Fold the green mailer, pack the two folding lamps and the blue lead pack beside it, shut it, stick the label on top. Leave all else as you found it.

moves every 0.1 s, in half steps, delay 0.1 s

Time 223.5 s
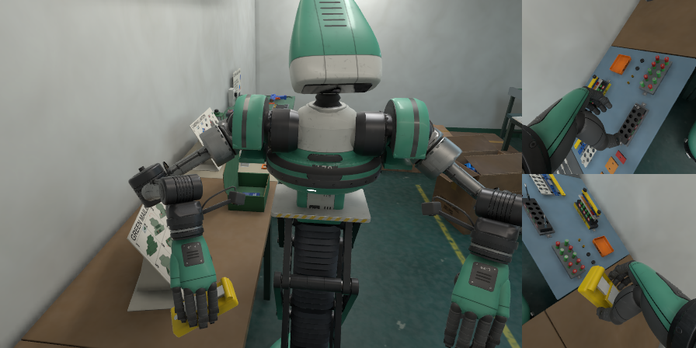C524 R471623381496599515529515406052t515513624i521581625m503581625r488578621l472576609e428601469 L582622363508599512556486581053t515487624i521419626m504419625r487419621l472417610e645607432

B472506454
B468508447
B464509441
B460511434
B457512428
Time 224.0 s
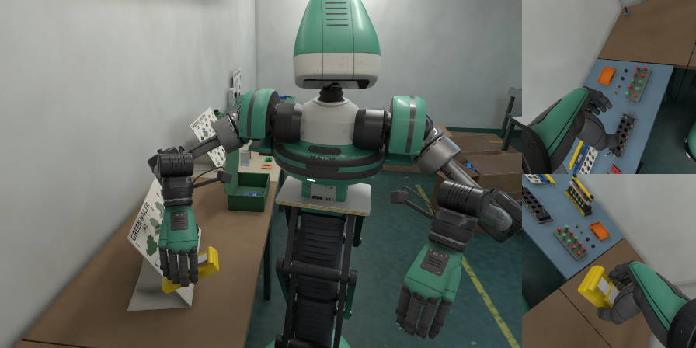C524 R459623412498599515511515402052t515513624i521581625m503581625r488578621l472576609e434601508 L565622374510599510570486570053t515487624i521419626m504419625r487419621l472417610e639607429

B454513424
B452513420
B450514417
B449514415
B448514414
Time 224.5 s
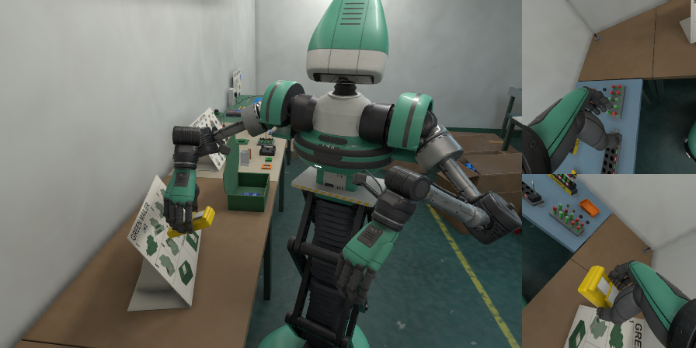C524 R453623462503599515483515403052t515513624i521581625m503581625r488578621l472576609e457601562 L544622395512599507587486547053t515487624i521419626m504419625r487419621l472417610e631607427

B448515413
B449515414
B450514416
B451513419
B453513422
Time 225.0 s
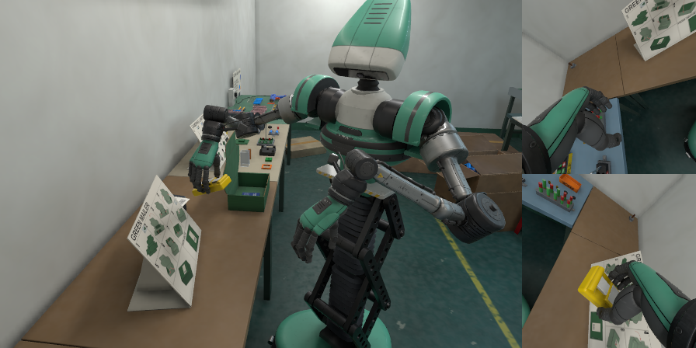C524 R463622515507599513454515412052t515513624i521581625m503581625r488578621l472576609e497601609 L530621424514599503597486518053t515487624i521419626m504419625r487419621l472417610e621607428

B455512426
B459511431
B462510437
B466509443
B470508450
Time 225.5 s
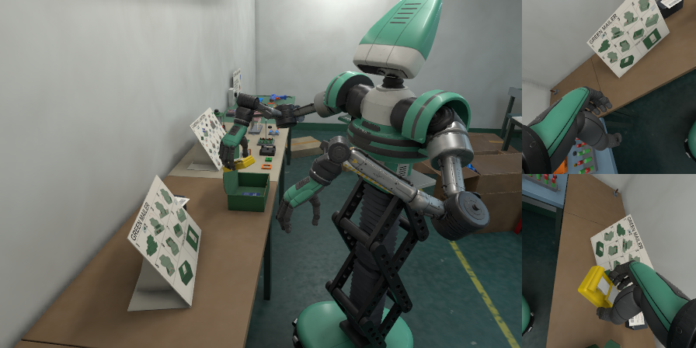C524 R483622555510599511434515427052t515513624i521581625m503581625r488578621l472576609e537601637 L525621450514599499599486493053t515487624i521419626m504419625r487419621l472417610e614607431

B475506458
B479505466
B484503475
B490502483
hold
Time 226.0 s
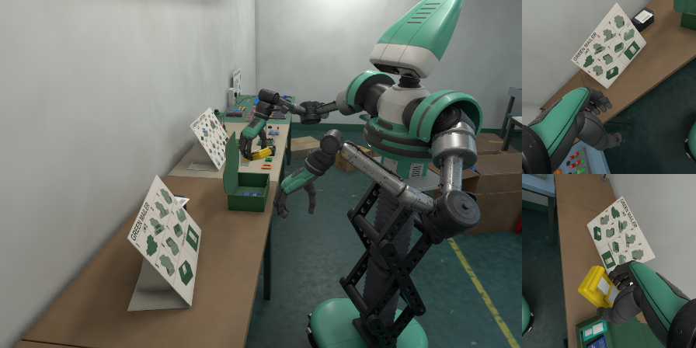C524 R497622573511599509425515436052t515513624i521581625m503581625r488578621l472576609e558601646 L525621463514599497597486480053t515487624i521419626m504419625r487419621l472417610e612607432

B499496495
B501488491
B502478482
B503468474
B503458466
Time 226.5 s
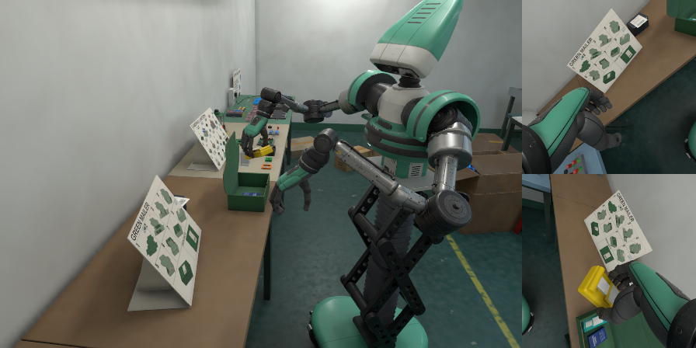C524 R497622582512599510422515439052t515513624i521581625m503581625r488578621l472576609e561601657 L520622472513599497596486476053t515487624i521419626m504419625r487419621l472417610e603607441

B503451460
B503446456
B503443454
Rt502530493m501491498r501498501 B503441452
B503441452
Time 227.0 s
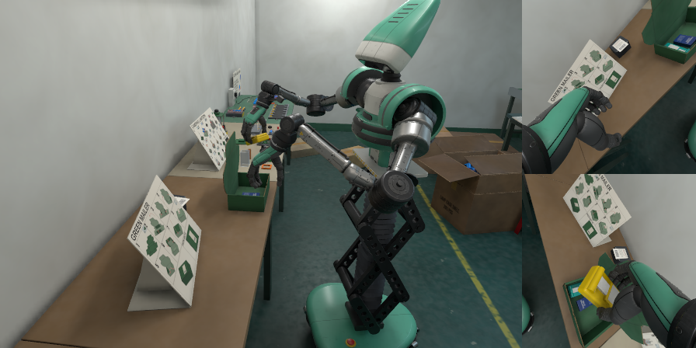C524 R496623629513599507414515452052t515513624i521581625m503581625r488578621l472576609e572601692 L502622516513599495591486462053t515487624i521419626m504419625r487419621l472417610e580607473

B503443454
B503447457
B503453462
B503461468
B502470475
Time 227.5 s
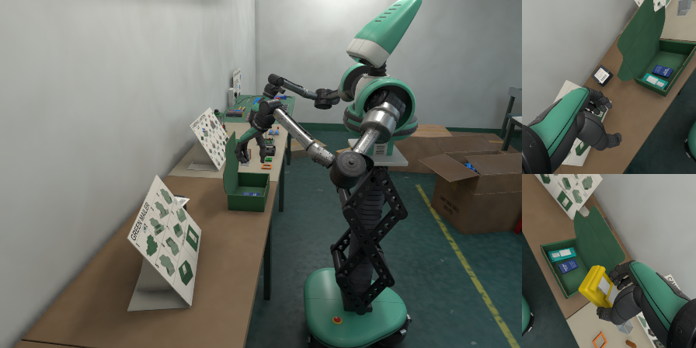C524 R503623675514599505407515466052t515514624i521581625m504581626r488578622l472576609e587601724 L492621563512599492584486448053t515487624i521419626m504419625r487419621l472417610e562607505

B502480483
B501490491
hold
hold
hold
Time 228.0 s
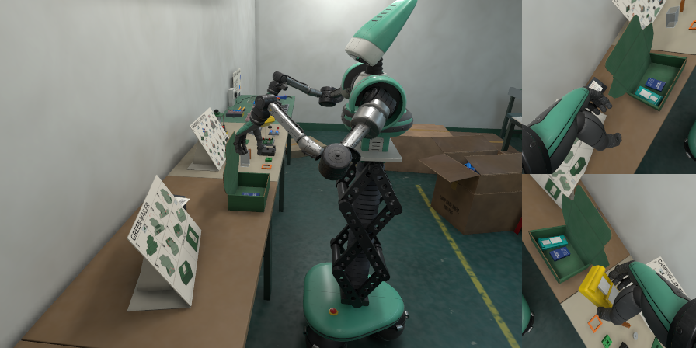C524 R507623687514599504406515470052t515514624i521581625m504581626r488578622l472576609e591601730 L490621575512599492582486445053t515487624i521419626m504419625r487419621l472417610e559607512

hold
hold
hold
hold
hold
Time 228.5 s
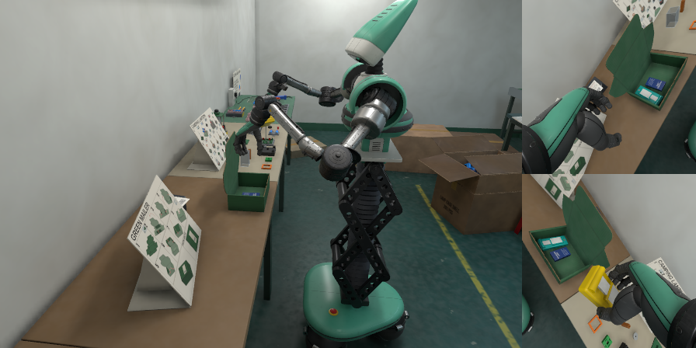C524 R507623686514599504406515470052t515514624i521581625m504581626r488578622l472576609e591601730 L490622575512599492582486445053t515487624i521419626m504419625r487419621l472417610e559607512

hold
R501504498 L501504498
R500514500e498518499 L500514500e500516500
R500528503t503529494i499482497m500490498r501497500e497536497 L500530500e497532500
R500544500e496552499 L502546501e496546499
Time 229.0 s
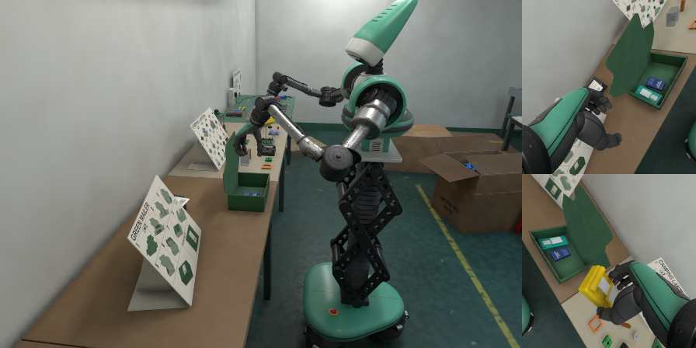C524 R507625686514599504406515470052t515514624i521581625m504581626r488578622l472576609e591605730 L490624574511599492582486445053t515487624i521419626m504419625r487419621l472417610e559611512

R498550499e496556499 L500552500e497550497
R498556499e498556499 L498556499e498552499
R500548500e497550500 L500550500e498548499
R503542500e496546502 L502542501e496544499
R503540500e494546501 L502540501e494544498
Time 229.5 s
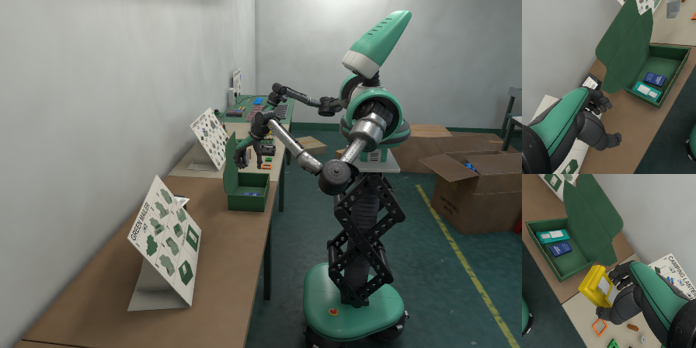C524 R506639686514599505406515470052t516514624i521581625m504581626r488578622l472576609e590618730 L490638574512599492582486445053t515487624i521419626m504419625r487419621l472417610e559623512

R500540500e494548501 L500542500e494546498
R499542502e493548502 L500544500e494546498
R500544500e495548503 L500546500e494548498
R501544498e495548503 L501544498e494548498
R501542498t500529494r501497500e493548502 L501542498e494546498
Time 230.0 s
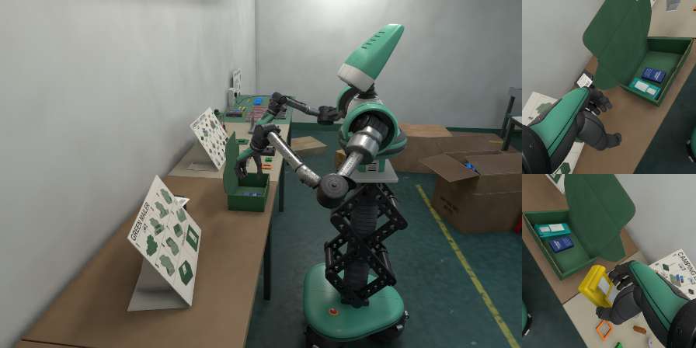C524 R506651686514599505406515470052t516514624i521581625m504581626r488578622l472576609e590631731 L490650575512599492582486445053t515487624i521419626m504419625r487419621l472417610e558636511

R500540500e493546502 L501540498e493544496
R502534501e492546504 L500534500e490542497
R502522501e489540504 L500524500e487536497
Re493524502 Le491520498
hold
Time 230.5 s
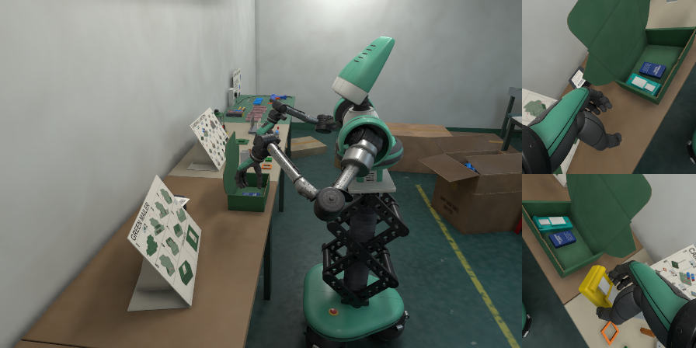C524 R506659686514599505406515470052t515514624i521581625m504581626r488578622l472576609e588642732 L490658574512599492582486445053t515487624i521419626m504419625r487419621l472417610e555646510

L503496500
hold
hold
R496506476504480508500
R493508455509460515500
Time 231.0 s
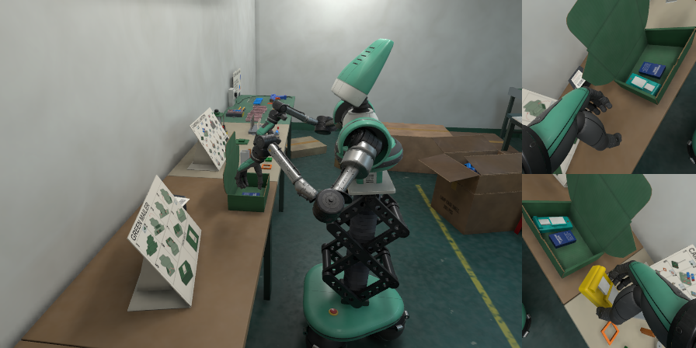C524 R506659686514599505406514469052t515514624i521581625m504581626r488577622l472576609e588642731 L490658575511599492582486445053t515487624i521419626m504419625r487419621l472417610e556645510

R492510444510450519500
R492508444509448520500
R493510442508448519500
R493510445509450518500
R492510447509450518500
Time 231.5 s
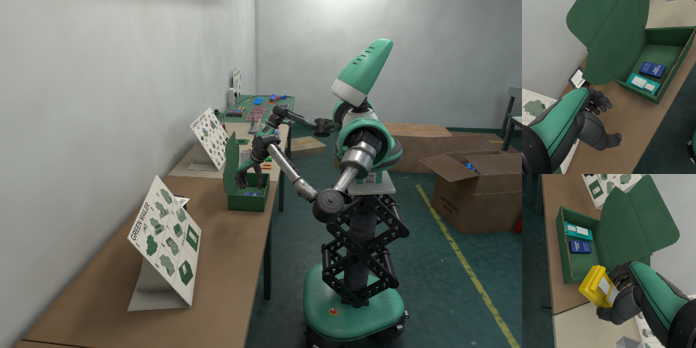C524 R503661672492599515428505431052t515514624i521581625m504581626r488577622l472576609e584645728 L490658574512599492582486445053t515487624i521419626m504419625r487419621l472417610e556645510

R492510447508450519500
R492510447508450519500
R492510447509450520500
R492510447509450520500
R491512448509452518500
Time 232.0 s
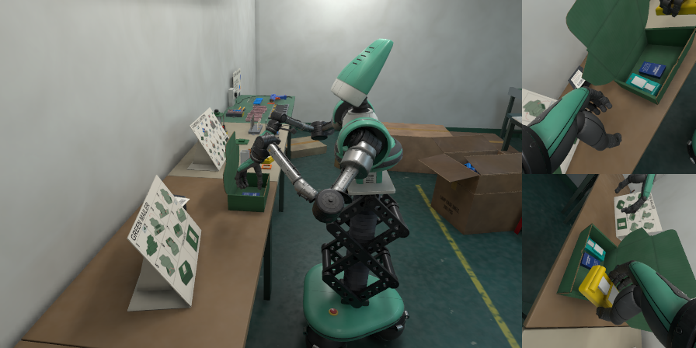C524 R500664658469594514465502406052t515514624i521581625m504581626r488577622l472576609e579648724 L490658575512599492582486445053t515487624i521419626m504419625r487419621l472417610e556645510

R482526456505464512500
R471540463502480507500
R465554471500492503500
R462560477
R475566487
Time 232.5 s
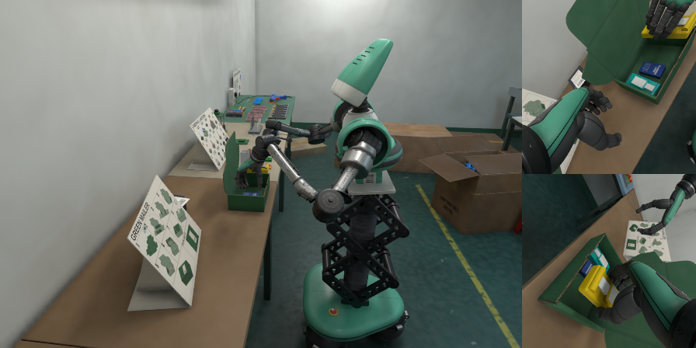C524 R493674648459591509487504401052t515514624i521581625m504581626r488577622l472576609e574653716 L490658575512599492582486445053t515487624i521419626m504419625r487419621l472417610e556645510

R487568497
R496568502
R496564502
R497556500
R500548500
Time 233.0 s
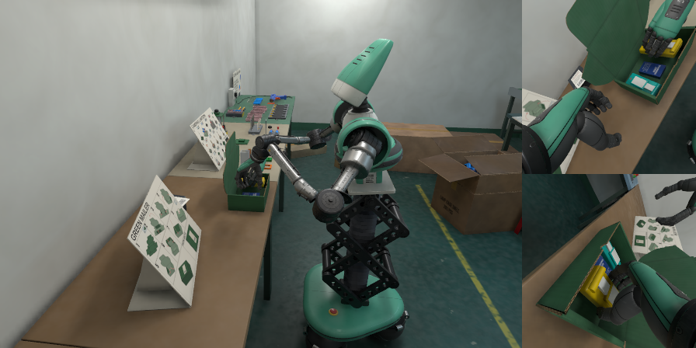C524 R489691647459591509486504401052t515514624i521581625m504581626r488577622l472576609e577658714 L490658575512599492582486445053t515487624i521419626m504419625r487419621l472417610e556645510

R503538500
R503528500
R500514500r500496499
hold
hold
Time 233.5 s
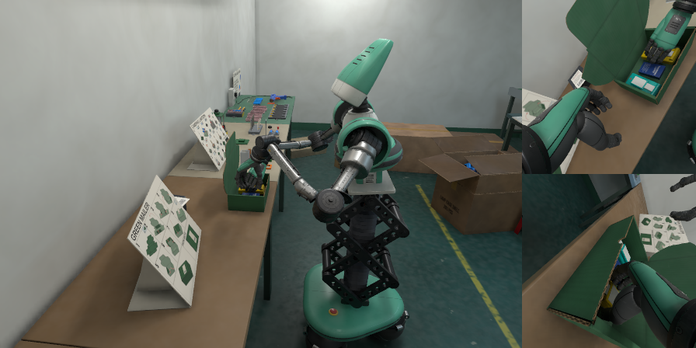C524 R490698647458591509487503401052t515514624i521581625m504581626r488577622l472576609e578659713 L490658575512599492582486445053t515487624i521419626m504419625r487419621l472417610e556645510

hold
Rt500515498i500491499m500495499r500499500
Rt500501500i501500500m501500500r500500501
Rt500499500i500501500m500501500r500501500l500501500
Rt500499500i500502500m500502500r500502500l500502500
Rt500499500i500502500m500503500r500503500l500503500
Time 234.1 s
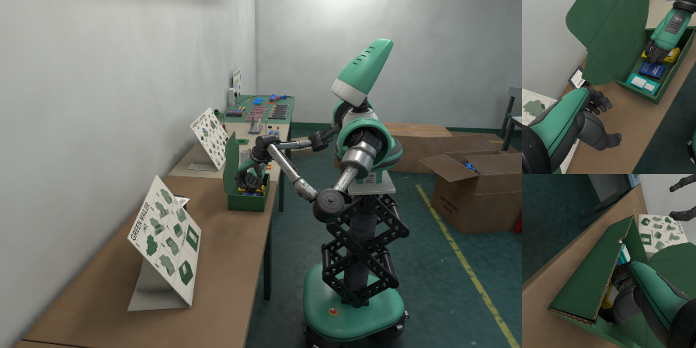C524 R490698647458591509487503401056t515511624i521582625m504582626r488577622l472577609e578659713 L490658575512599492582486445053t515487624i521419626m504419625r487419621l472417610e556645510

R501504498503500500500t500498500i500503500m500504500r500504500l500504500
Ri500504500m500504500
Rm500504500
R500494500i500503500
R500478500m501503501
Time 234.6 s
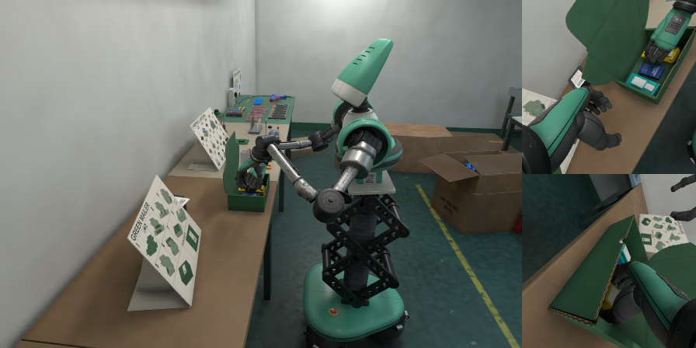C524 R490698647458590509487504401062t515509625i521586625m503586625r488581622l472581609e578659713 L490658575512599492582486445053t515487624i521419626m504419625r487419621l472417610e556645510

R501460498500500497500i500499500r500501500
R504448498499500494500i500497500m500498500r500503500l500505500
R505438497500500490500t500501500m500496499
R508428496500500484500i500498500
R509420492498500480500
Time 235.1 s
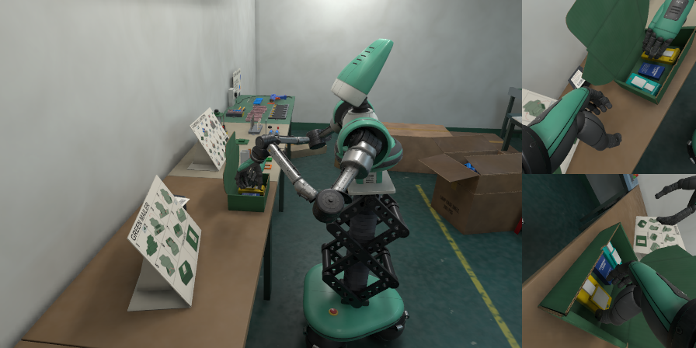C524 R491685646465593509487505401060t515509624i521584625m504584625r488583622l472586609e573655714 L490658574512599492582486445053t515487624i521419626m504419625r487419621l472417610e556645510

R509416492498500480500
R508434494498500483500
R504466498
hold
hold
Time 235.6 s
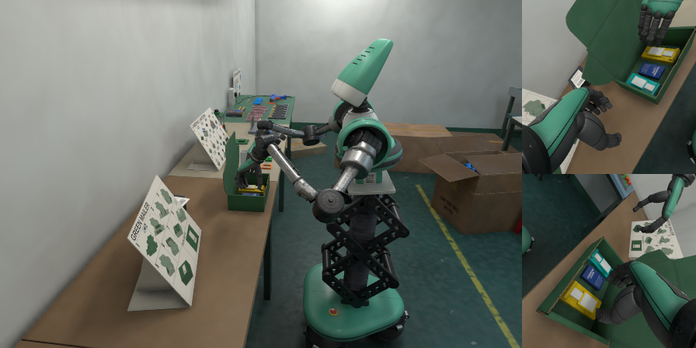C524 R493672645475597508487505401059t515509625i521584625m504584625r488583622l472586609e567650712 L490658574512599492582486445053t515487624i521419626m504419625r487419621l472417610e556645510

hold
R501516462497500500500
R498530423496500499500
R498538402494498498500
R497536407496498499500
R498544431496500499500
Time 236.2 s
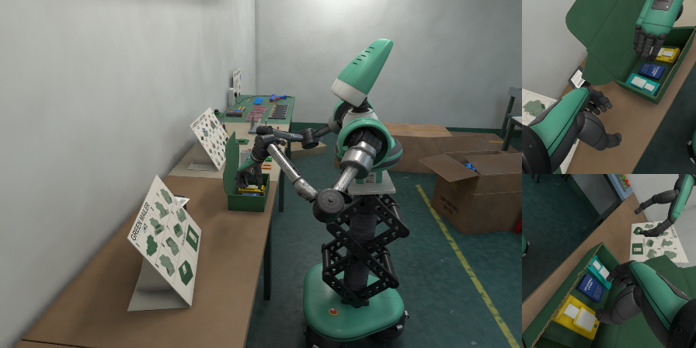C524 R492678630476597504488502401059t515509625i521583625m504584625r488583622l472586609e563654702 L490658574512599492582486445053t515487624i521419626m504419625r487419621l472417610e556645510

R499550457
R499554476
R498552483
R500542490
R500530497
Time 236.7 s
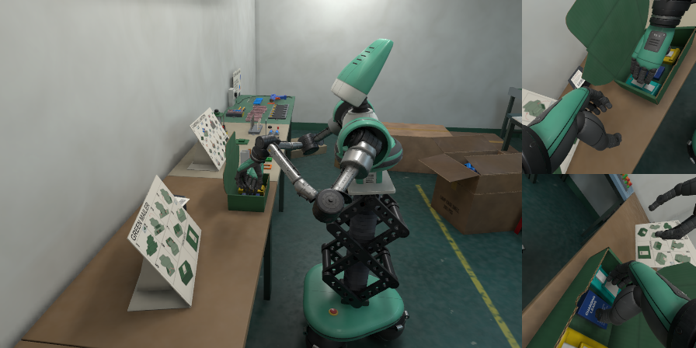C524 R491691620477597503488500401059t515509625i521583625m504584625r488584622l472586609e563659697 L490658575512599492582486445053t515487624i521419626m504419625r487419621l472417610e556645510

R501516506
R503510513
R502510517
R502506517
R503486518503500500500i501495500
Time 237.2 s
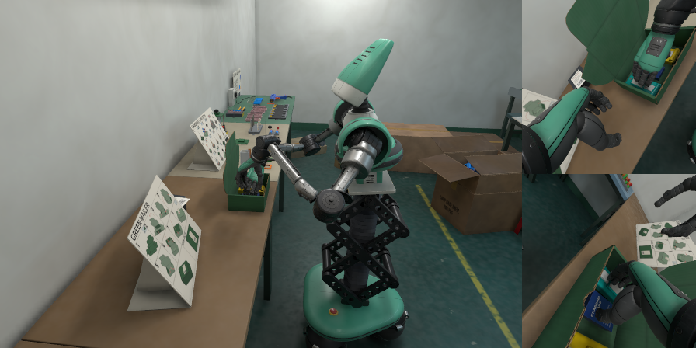C524 R492693622476597502488499401061t515509625i520588625m504584625r488584622l472586609e565659699 L490658574512599492582486445053t515487624i521419626m504419625r487419621l472417610e556645510

R504462524
R506436536
R513424550i500500501
R518420559i500501500
R517426558
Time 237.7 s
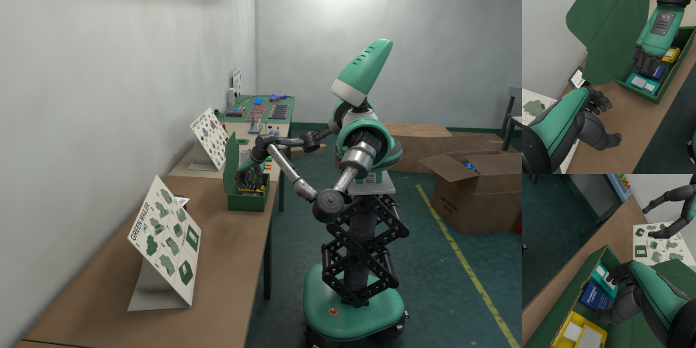C524 R494680631476597503488500401059t515510624i521583626m504584625r488584622l472586609e566655707 L490658574512599492582486445053t515487624i521419626m504419625r487419621l472417610e556645510

R511454537
R504482514
hold
hold
R491520467504500498500
